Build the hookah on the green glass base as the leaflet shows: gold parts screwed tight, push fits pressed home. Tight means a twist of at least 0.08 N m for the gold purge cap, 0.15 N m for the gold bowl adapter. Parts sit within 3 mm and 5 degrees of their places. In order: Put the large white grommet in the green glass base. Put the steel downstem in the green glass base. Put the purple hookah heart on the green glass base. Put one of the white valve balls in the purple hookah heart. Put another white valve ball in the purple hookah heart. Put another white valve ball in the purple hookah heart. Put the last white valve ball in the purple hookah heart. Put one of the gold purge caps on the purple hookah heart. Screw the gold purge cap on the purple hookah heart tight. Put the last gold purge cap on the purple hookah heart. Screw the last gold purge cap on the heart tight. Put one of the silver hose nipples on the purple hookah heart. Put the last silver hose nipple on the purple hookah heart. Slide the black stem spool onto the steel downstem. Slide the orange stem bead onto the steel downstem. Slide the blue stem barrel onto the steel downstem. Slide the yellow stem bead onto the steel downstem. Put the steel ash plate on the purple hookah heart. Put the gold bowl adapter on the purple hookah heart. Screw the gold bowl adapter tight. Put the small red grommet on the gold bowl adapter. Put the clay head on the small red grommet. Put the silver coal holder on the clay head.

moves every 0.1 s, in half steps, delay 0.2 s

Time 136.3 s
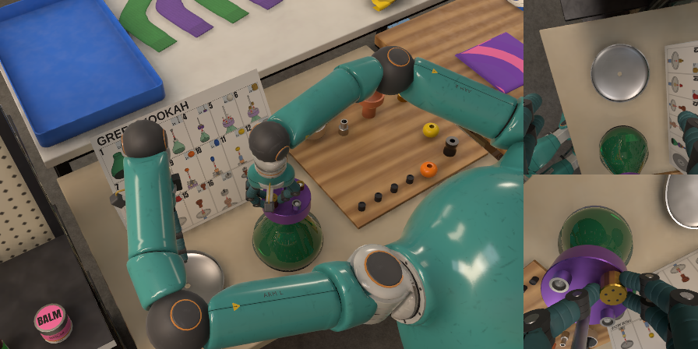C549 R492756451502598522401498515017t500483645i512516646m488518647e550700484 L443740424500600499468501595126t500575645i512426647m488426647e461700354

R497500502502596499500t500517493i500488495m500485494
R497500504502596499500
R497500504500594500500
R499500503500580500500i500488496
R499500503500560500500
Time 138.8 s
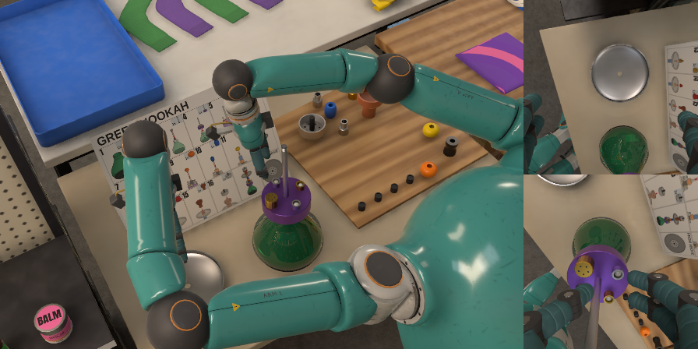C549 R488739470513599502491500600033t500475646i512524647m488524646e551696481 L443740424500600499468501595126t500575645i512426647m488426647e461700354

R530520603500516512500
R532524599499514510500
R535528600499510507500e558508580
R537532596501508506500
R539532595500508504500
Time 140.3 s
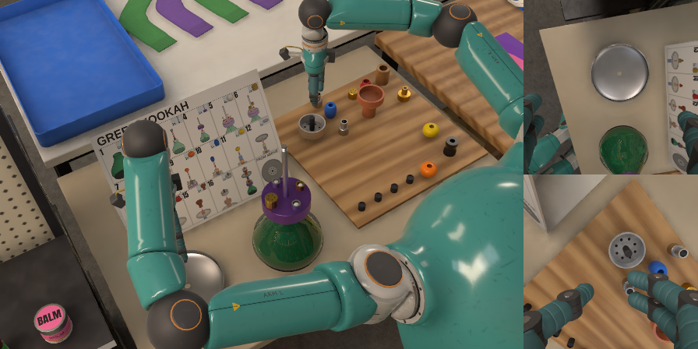C549 R520765543502600500511500599033t500475646i512524647m488524646e593710531 L443740424500600499468501595126t500575645i512426647m488426647e461700354

R550546582500498491500e511516508
R551548579500498491500
R553548578500498488500
R554550576498496485500
R551548570498496485500
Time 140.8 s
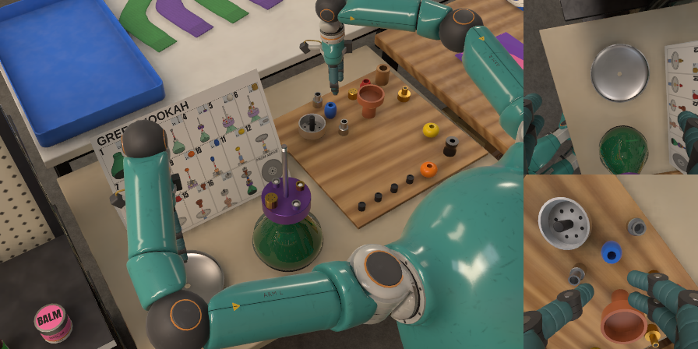C549 R536779567512599499509500600033t500475646i512524647m488524646e596716533 L443740424500600499468501595126t500575645i512426647m488426647e461700354

R546546559500496484500
R534534545501496486500
R519520526
R509508511501500497500
R505502504501500497500
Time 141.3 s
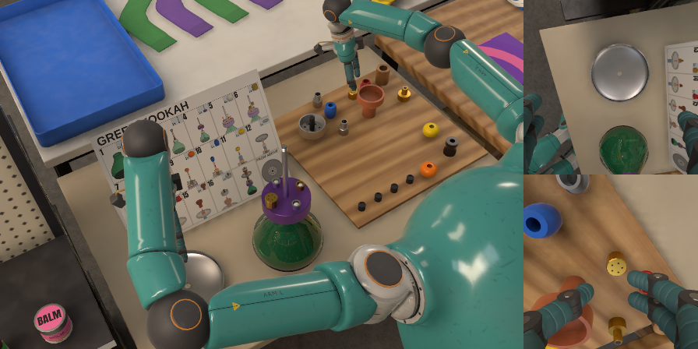C549 R546789579523597498506501600033t500475646i512524647m488524646e588724530 L443740424500600499468501595126t500575645i512426647m488426647e461700354

R500500500
hold
R497504499
R496518500
R497534502
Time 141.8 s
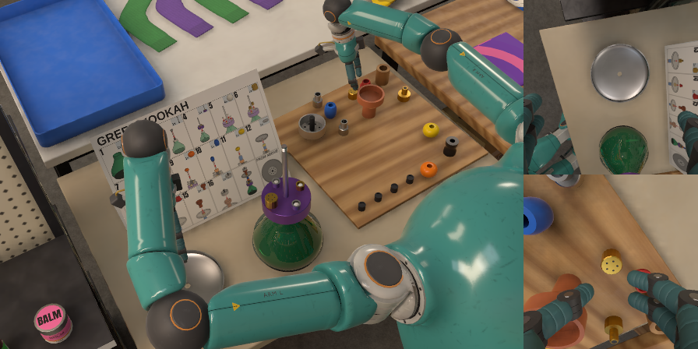C549 R546789579524597498506500600033t500475646i512524647m488524646e587725529 L443740424500600499468501595126t500575645i512426647m488426647e461700354

R497536502
R497532502
R497532499
R500530500
R500518500
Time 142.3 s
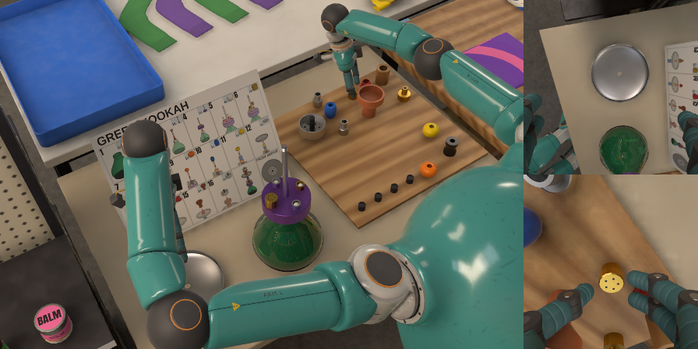C549 R546798579524597498506501600033t500475646i512524647m488524646e583730527 L443740424500600499468501595126t500575645i512426647m488426647e461700354

hold
hold
Rt500505500i500494500m500496500
hold
Rt500505500i500494500m500496500
Rt500505500i500494500m500496500
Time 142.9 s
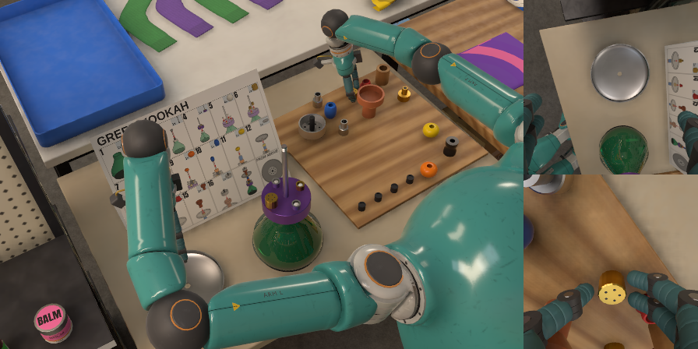C549 R546800579524597498506501600028t500477646i512521647m488523646e583732527 L443740424500600499468501595126t500575645i512426647m488426647e461700354

Rt500505500i500494500m500496500
Rt500500499i500499499m500496500
Rt500503499i500497499m500499500
Rt500507498i500495498m500497499
Rt500510497i500493498m500496498
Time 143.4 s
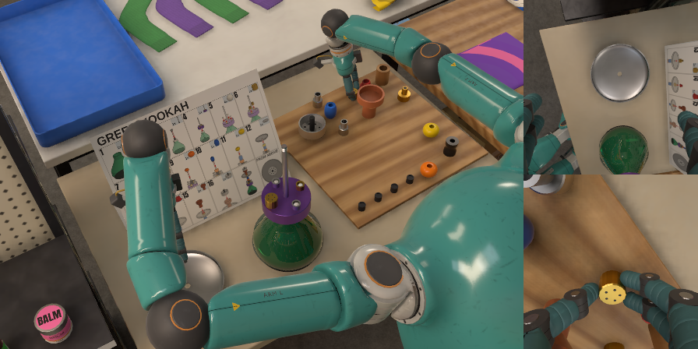C549 R546800579524597498506501600021t500480646i512517647m488519647e583732527 L443740424500600499468501595126t500575645i512426647m488426647e461700354

Rt500507497i500494498
R500496500t500507498
R500478500i500493498
R495458496
R483448482501508502500
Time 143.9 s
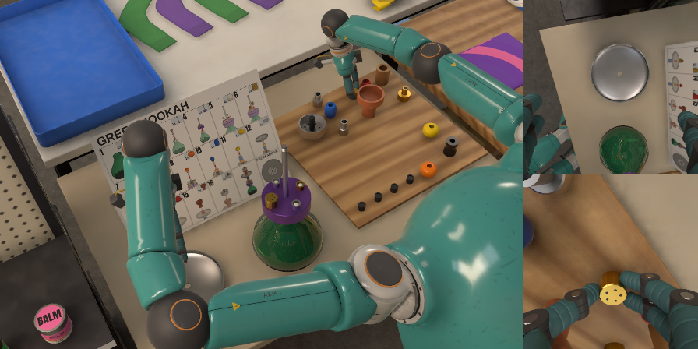C549 R546799579524597498506501600019t500482645i512517647m488519646e583731527 L443740424500600499468501595126t500575645i512426647m488426647e461700354

R468448463500518500500
R456446442500526500500
R449442425500532500500
R452442417500536500500m500495499
R454448413499536498500t500508497
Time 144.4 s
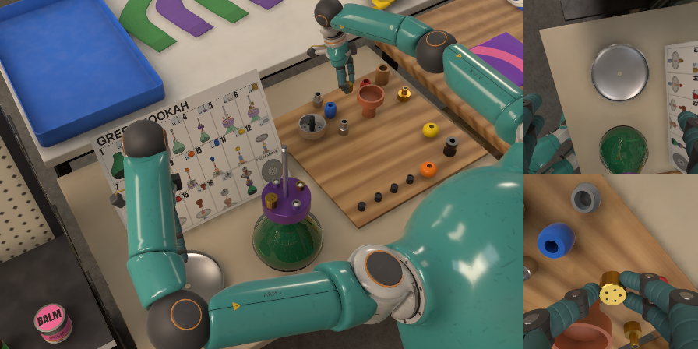C549 R536783568523597495524500597019t500482646i512516647m488519646e585721528 L443740424500600499468501595126t500575645i512426647m488426647e461700354

R457450410497534499500m500494499
R458452409498534501500t500509496i500492497m500493498
R464454406500534500500
R467456404500534500500t500509497
R468458401498536501500
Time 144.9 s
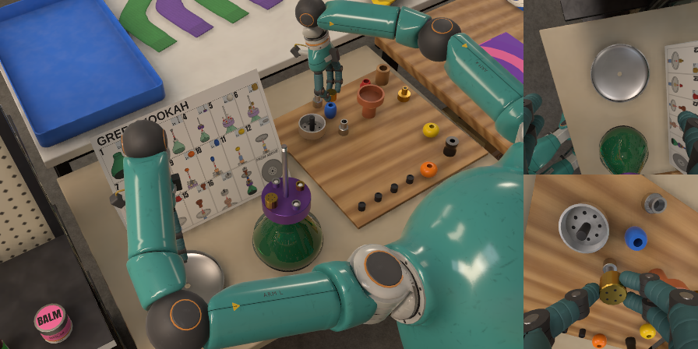C549 R525770543520597488553500585019t500482645i512516647m488519647e584713527 L443740424500600499468501595126t500575645i512426647m488426647e461700354

R468458401498536501500e492470490
R472462401497534499500
R475462397497534499500
R477468396500534500500
R478468395500532500500
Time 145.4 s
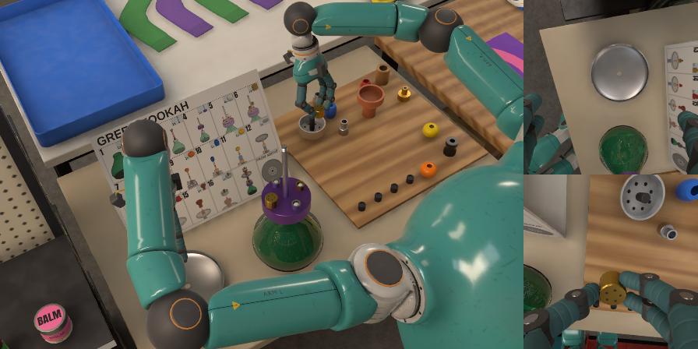C549 R517760518516597482575500566019t500482646i512516647m488519646e582706524 L443740424500600499468501595126t500575645i512426647m488426647e461699354

R479472393498532501500
R482476393498534501500
R484480392500534500500e479472475
R484482392500532500500
R486486396497530499500
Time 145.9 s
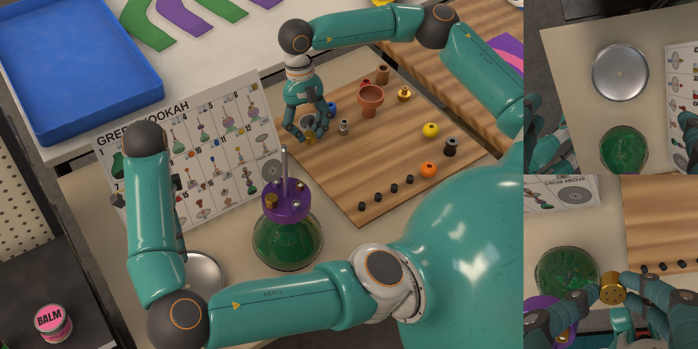C549 R511752489509597478592500540019t500482646i512516647m488519646e577700519 L443740424500600499468501595126t500575645i512426647m488426647e461700354

R488490404497528499500
R492498429500522500500
R495500455500514500500
R497500479
hold
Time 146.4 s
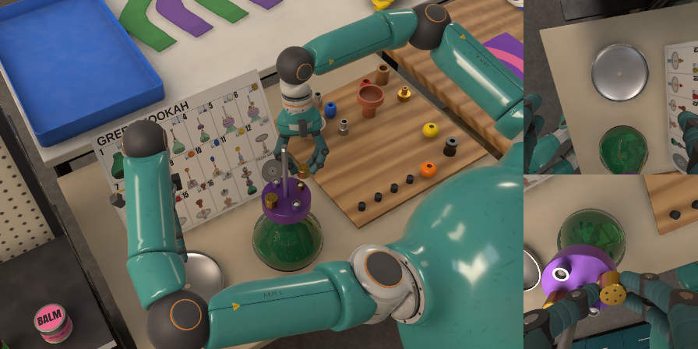C549 R507749464504597477599500515019t500482646i512516647m488519646e572696513 L443740424500600499468501595126t500575645i512426647m488426647e461700354

hold
hold
R496504500
R490510499
R493516499
R497518499
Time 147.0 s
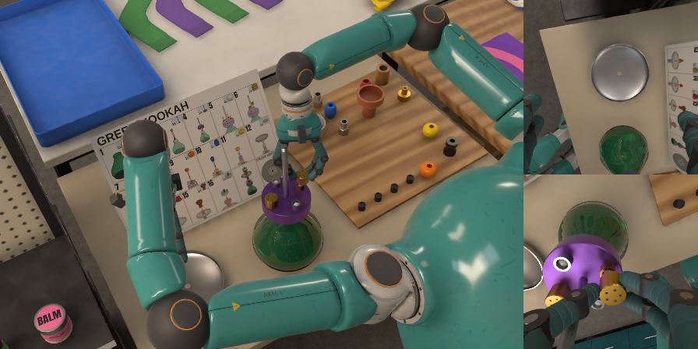C549 R506750463504597476599500515019t500482646i512516647m488519646e570696512 L443740424500600499468501595126t500575645i512426647m488426647e461700354

R500518500
R500516500
R500510500
hold
R500500500
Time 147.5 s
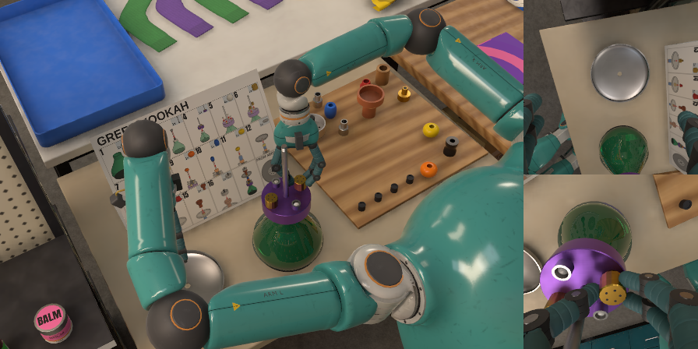C549 R506754463504597476599500515019t500482646i512516647m488519646e570698512 L443740424500600499468501595126t500575645i512426647m488426647e461700354

hold
Ri500493499
R500502500
R500504500500506500500
R502504499500532500500
R503504501500562500500
R504504500500590500500e535464513
R504504500500608500500
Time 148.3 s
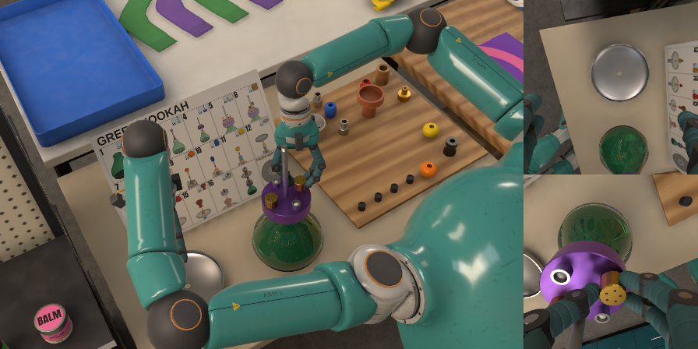C549 R506754463498597476600500492019t500482646i512516647m488519646e573697514 L443740424500600499468501595126t500575645i512426647m488426647e461700354

R503504498500614500500
R503504498500614500500
R503504496498612501500
R503504496498612501500e505436456
R503504496500600500500e498448455
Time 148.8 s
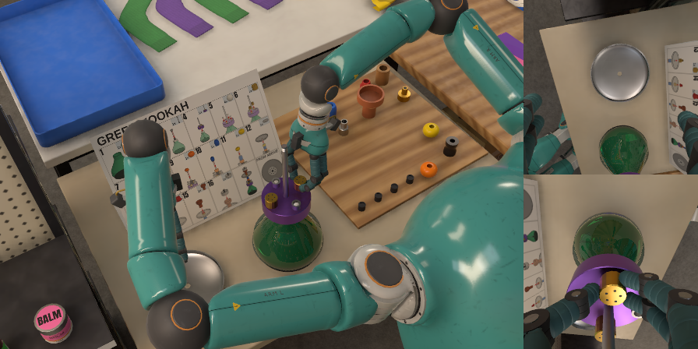C549 R507754463479597489545499411019t500482646i512516647m488519646e580683512 L443740424500600499468501595126t500575645i512426647m488426647e461700354

R501504497500580500500e489476467
R499504498500550500500
R497504499500520500500
R498504501
hold
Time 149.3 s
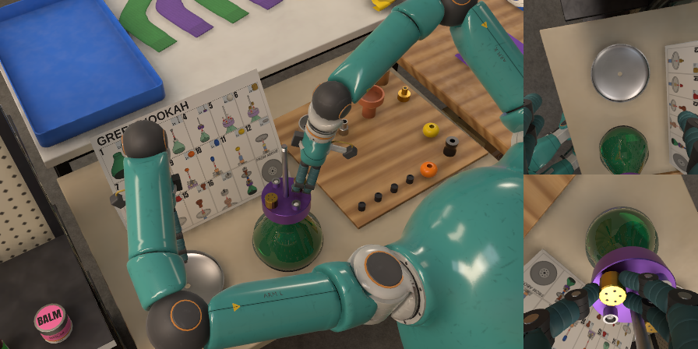C549 R507755463476597502487499401019t500482646i512516647m488519646e579675504 L443740424500600499468501595126t500575645i512426647m488426647e461700354

Rt500508498i500494498m500494498
Rt500503499i500498499m500497499
R498502501500498500500t500499500i500501500m500501500
R498502501500474500500t500498500i500502500m500502500
R497504504500442500500t500497500i500503500m500503500
R497504504500416500500t500497500i500504500m500504500e496578559
R497502504500398500500m500502500e487614567
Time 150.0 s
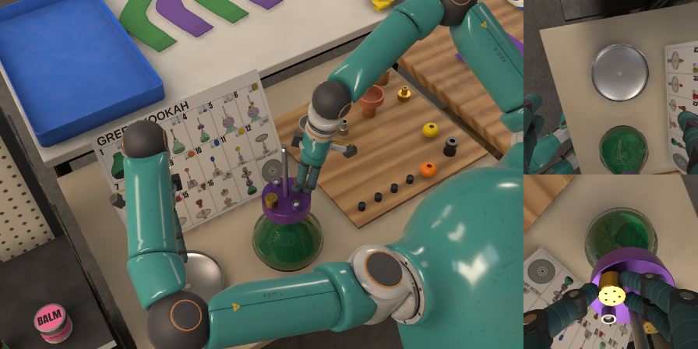C549 R507755463477597495516499401024t500479646i512519647m488521646e579678508 L443740424500600499468501595126t500575645i512426647m488426647e461700354

R496502505500392500500i500504500m500500501e485604547
R496500505500390500500m500499500
R496498500500388500500i500501500
R495500498500386500500
R495502498500396500500i500500499
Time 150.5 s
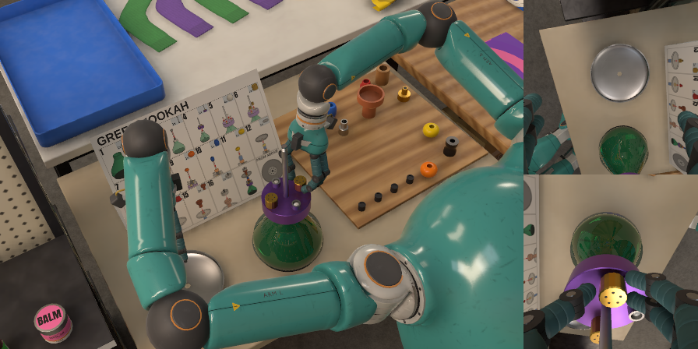C549 R506755463492597477592499461028t500477646i512522647m488522647e575701518 L443740424500600499468501595126t500575645i512426647m488426647e461700354

R495502498501414502500
R497500499501442502500
R500498500500476500500
R500500500
hold
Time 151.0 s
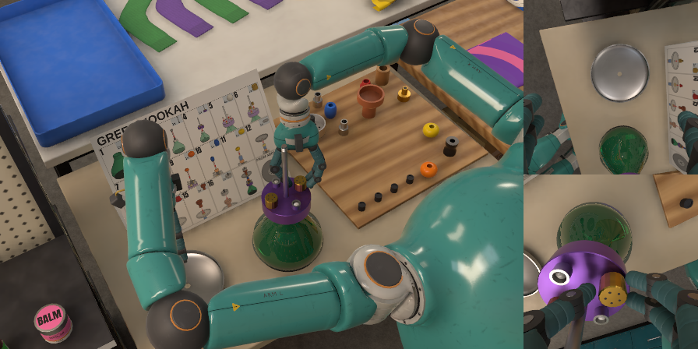C549 R506755463504597476599499515028t500477646i512522646m488521646e568706514 L443740424500600499468501595126t500575645i512426647m488426647e461700354

Rt500502499
Rt500506499i500496500m500495500
R500498500
R500496500501500502500t500505500i500496500
Rt500499500i500496500m500501500
R501498502500518500500i500496500
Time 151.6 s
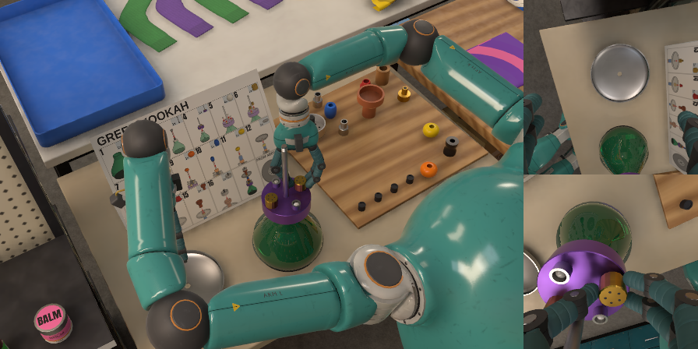C549 R506755463504597476599500515021t500481646i512519646m488519647e568706514 L443740424500600499468501595126t500575645i512426647m488426647e461700354

R501500502500550500500t500502499i500501500m500498499
R503500501500580500500t500506499i500498499m500495499
R504500500500602500500t500507499i500498499m500494499
R506500499500612500500i500496499
R505500497500612500500t500506498i500496499m500493498e526452502
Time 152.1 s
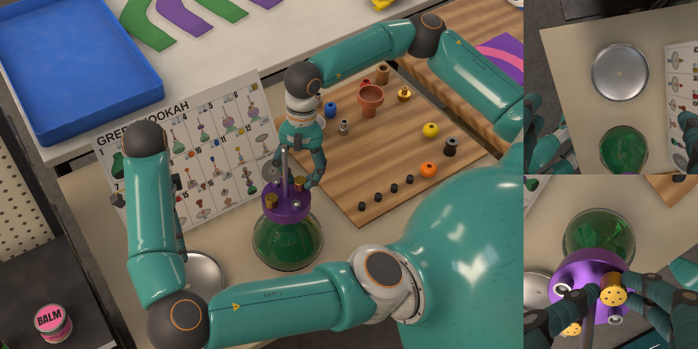C549 R506755463491597478592500461020t500482646i512518646m488519647e574702517 L443740424500600499468501595126t500575645i512426647m488426647e461700354

R505500497498612501500t500507497i500495498
R503500496498612501500t500508496i500495498m500492497
R503500496500604500500
R503500496500588500500t500508497
R501500497500562500500
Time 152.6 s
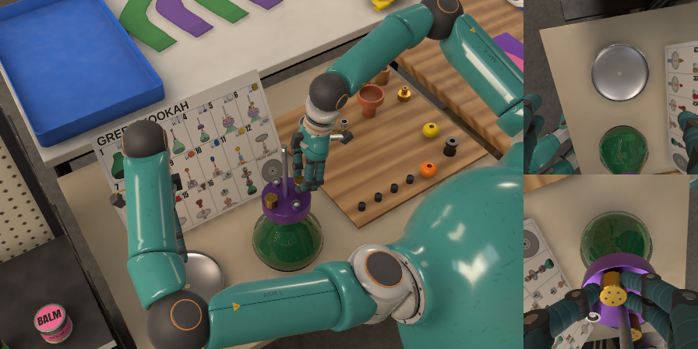C549 R507755463476597496515500401019t500482645i512517646m488519647e577689514 L443740424500600499468501595126t500575645i512426647m488426647e461700354

R499498498500530500500t500507498i500496499m500494498
R498498501500508500500t500506498i500497499
hold
hold
R500498500t500504499i500498500m500497499
R500498500500494500500t500501500i500499500m500499500
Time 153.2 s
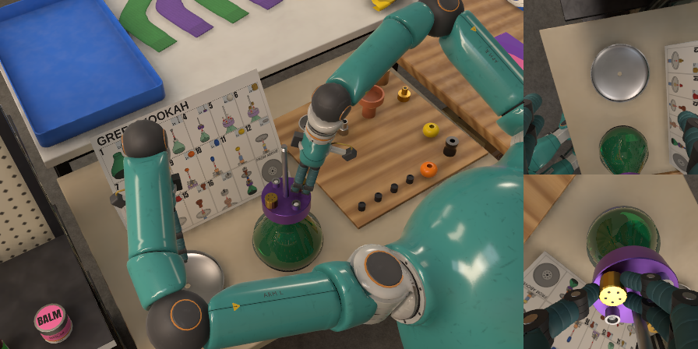C549 R507755463476597503487500401019t500482645i512517646m488519647e576686511 L443740424500600499468501595126t500575645i512426647m488426647e461700354

R498498501500468500500t500499500i500501500m500501500
R497500504500438500500t500497500i500503500m500503500e510522522
R497502504499414498500
R497502504499398498500
R497502502500390500500
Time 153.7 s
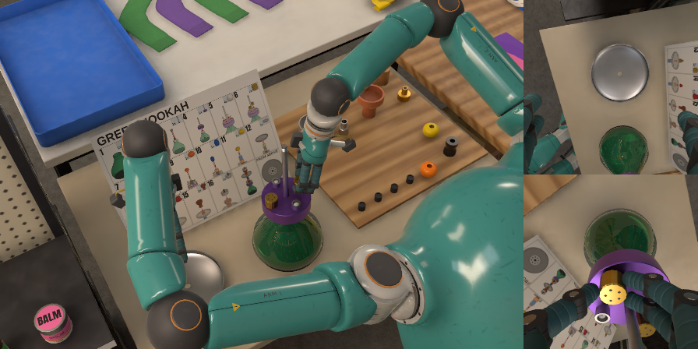C549 R507754463477597493528500404025t500479646i512520647m488521647e577691515 L443740424500600499468501595126t500575645i512426647m488426647e461700354

R495500503500388500500t500499500i500501500
R496500500500388500500
R495500498500386500500t500499500
R495502498500398500500i500501500
R497500499500418500500
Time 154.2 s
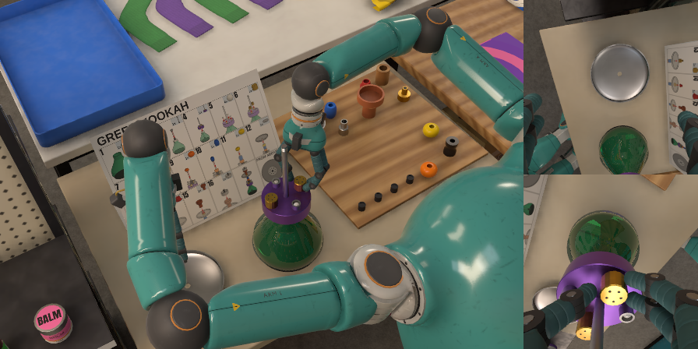C549 R506754463494597477597500475027t500478646i512521646m488522647e572704517 L443740424500600499468501595126t500575645i512426647m488426647e461700354

R499500498500450500500
R499500498501480502500
hold
hold
Rt500505500i500495500m500494500
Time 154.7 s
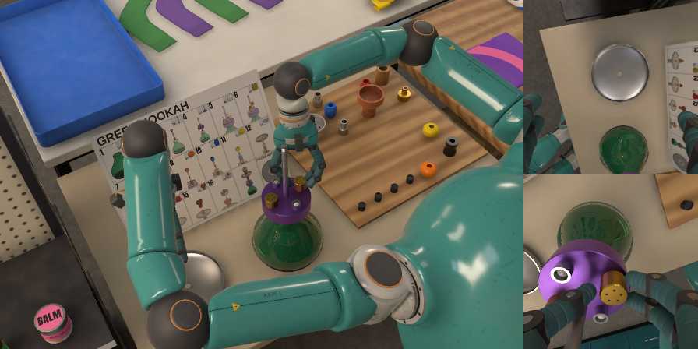C549 R506755463503597476599500516028t500477646i512522647m488522647e568706514 L443740424500600499468501595126t500575645i512426647m488426647e461700354

R501498502
Rt500505500i500495500
R501500502499506498500i500495500m500500499
R501500502499532498500t500503499i500499500m500497499e514486508
R503500501500562500500t500506498i500497499m500494498
R504500500501588502500t500507497i500496498m500492498
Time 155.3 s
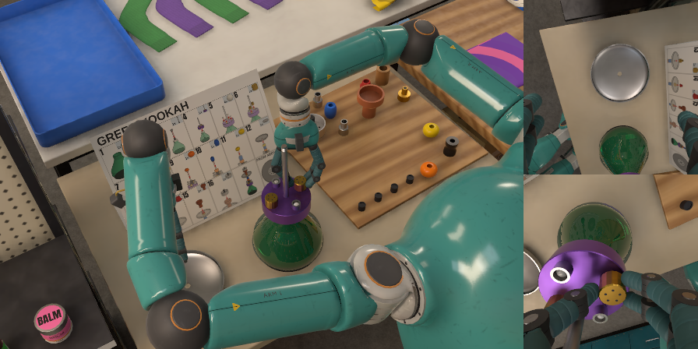C549 R506755463502597476600499505021t500481646i512518647m488519647e570705515 L443740424500600499468501595126t500575645i512426647m488426647e461700354

R504500500498602501500
R504500500498610501500t500507498i500496499
R504500500500612500500t500509497i500495498m500492497
R503498498500612500500i500494498m500491497
R503500496500610500500
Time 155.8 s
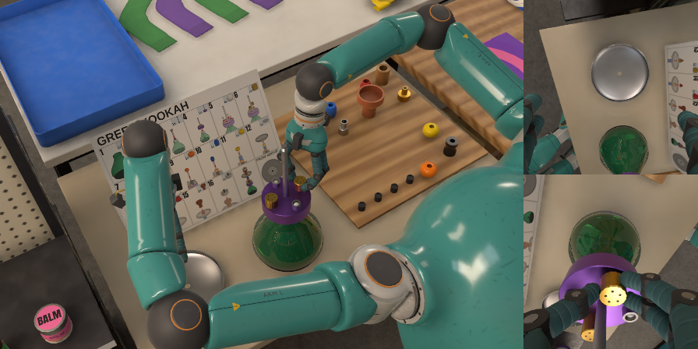C549 R507755463483597482571500430019t500482645i512517646m488518647e577696518 L443740424500600499468501595126t500575645i512426647m488426647e461700354

R503500496500600500500
R501500497498582501500
R500500500498554501500e495472478
R500498500500522500500t500508497i500495499m500492498
Rt500509497m500491498
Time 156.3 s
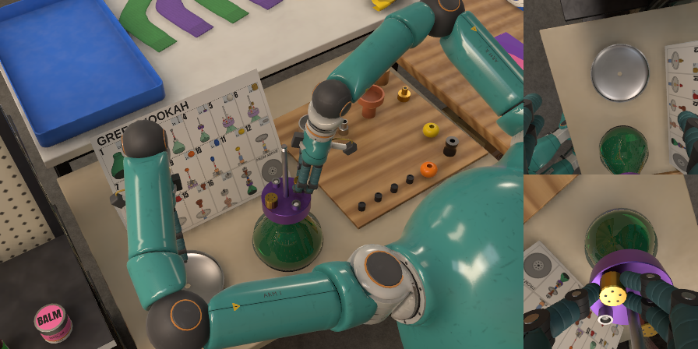C549 R507755463476597501492499400018t500482645i512517646m488518647e577686511 L443740424500600499468501595126t500575645i512426647m488426647e461700354

Rt500508497
Rt500507498m500493498
Rt500503499i500498499m500497499
Rt500499500i500501500m500501500
R499498503500478500500t500498500i500502500m500502500
R497500504500446500500t500497500i500503500m500503500
R497502504500420500500t500496500i500503500m500504500
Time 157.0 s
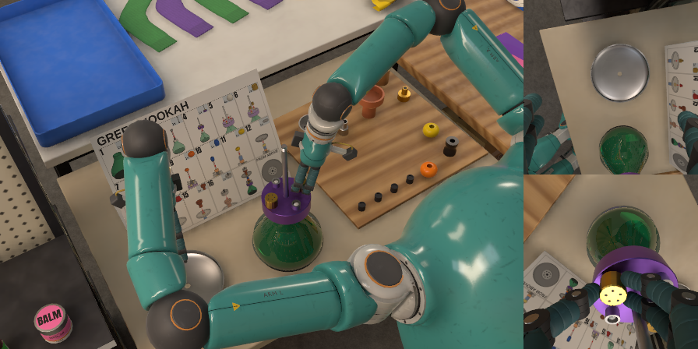C549 R507754463476597501493499400022t500481646i512519647m488520648e577686512 L443740424500600499468501595126t500575645i512426647m488426647e461700354

R497502504499400498500e501556531
R497500502500392500500m500501500
R497502502500388500500m500499499
R494500501500388500500
R494500501500388500500
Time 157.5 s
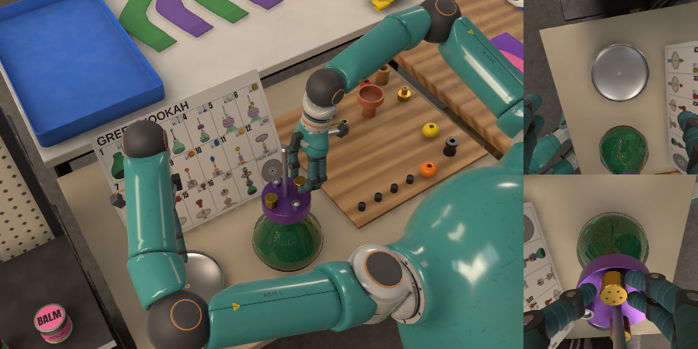C549 R507754464482597483566499425029t500477646i512522647m488523648e577699518 L443740424500600499468501595126t500575645i512426647m488426647e461700354

R495500498500396500500
R496502497501412502500
R497500499501436502500
R500500500500470500500
hold
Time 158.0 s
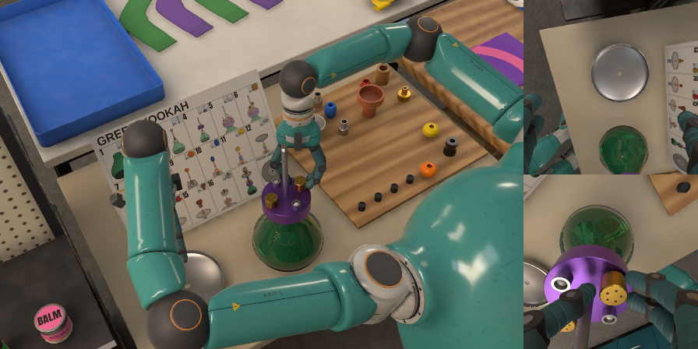C549 R506755463502597475600500508028t500477646i512522647m488522647e569707514 L443740424500600499468501595126t500575645i512426647m488426647e461700354

R500500500
hold
Rt500506500i500494500m500495500
hold
R500500500503500501500t500506500i500494500m500495500
Rt500501500i500494500m500500499
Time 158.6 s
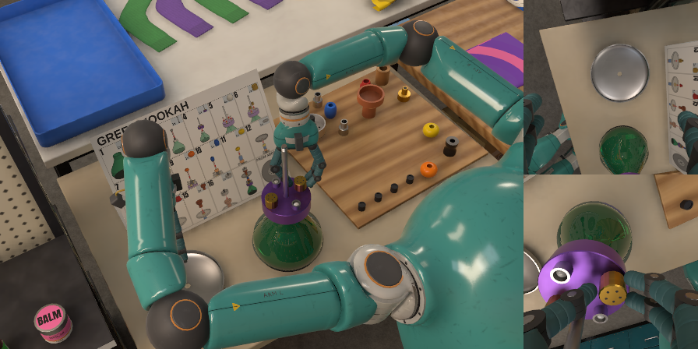C549 R506755463504597475599500515022t500481646i512518647m488520647e568707514 L443740424500600499468501595126t500575645i512426647m488426647e461700354

R500500500500514500500t500504498i500497499m500497499
R500500500500544500500t500508497i500495498m500494498
R503502501500574500500
R504500500500598500500i500495498
R504500500500612500500t500506498
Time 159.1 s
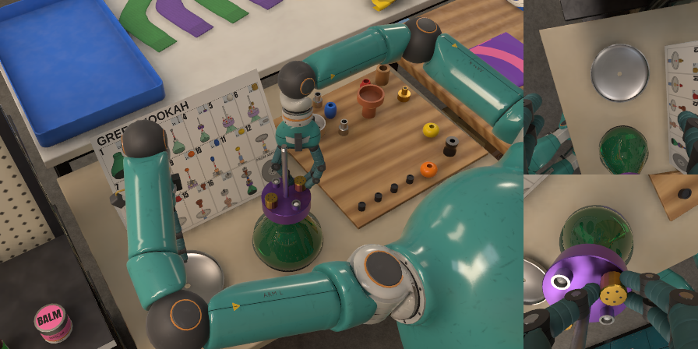C549 R506755463497597477599500485019t500482646i512517647m488520647e571705516 L443740424500600499468501595126t500575645i512426647m488426647e461700354

R503500498500614500500t500507497m500493498
R503500496498612501500t500508497i500494498m500492498e519448494
R503500496498610501500t500509497
R503500496500606500500i500493498
R500500496500592500500
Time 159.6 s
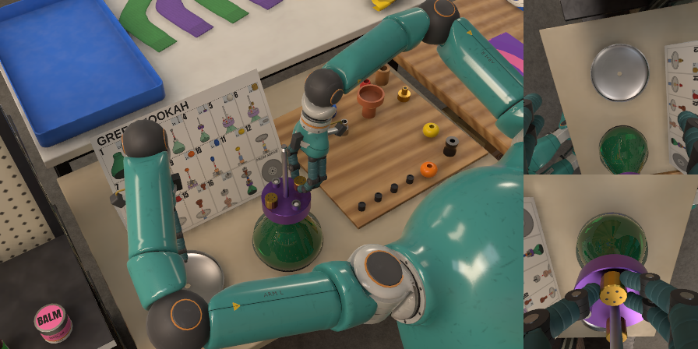C549 R507755463478597490538499407019t500482645i512517647m488519647e578693516 L443740424500600499468501595126t500575645i512426647m488426647e461700354

R499500498500568500500
R499500498500538500500
hold
R498500501
hold
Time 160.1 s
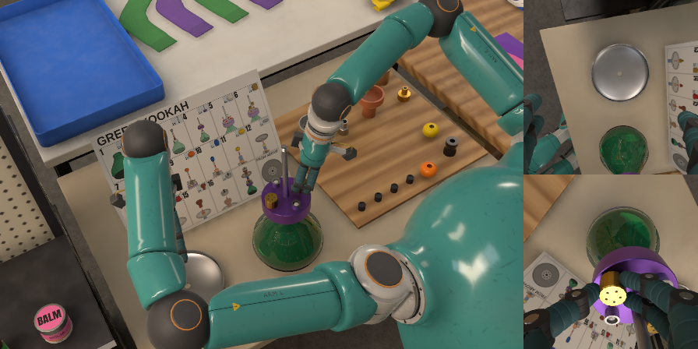C549 R507755463477597502487499401019t500482646i512516647m488519647e576687511 L443740424500600499468501595126t500575645i512426647m488426647e461700354

Rt500506498i500496499m500495499
R498498501t500501500i500499500m500499500
R498498501500490500500t500499500i500501500m500501500
R497500502500462500500t500498500i500502500m500502500
R496502505500432500500t500497500i500503500m500504500
R496502505500410500500t500497500i500503500
R497500504500396500500m500501500
